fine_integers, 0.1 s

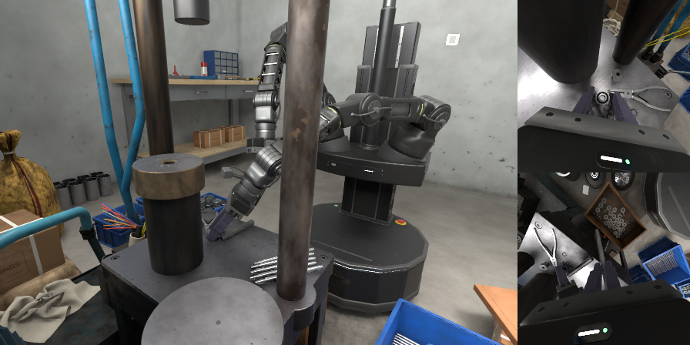R 503 -187 119, 24 16 -96, -83 54 -12, 11. L 703 -227 24, 37 -48 -80, -79 -61 0, 41. Camera 1205 271 432, -78 -54 -31, -57 82 2
50301,-18721,11878,-13765,24939,405,1106,70292,-22745,2375,24534,-12082,8281,4143

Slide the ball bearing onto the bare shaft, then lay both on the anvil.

50301,-18724,11911,-13766,24939,405,0,70363,-22793,1865,24523,-12074,8310,4143
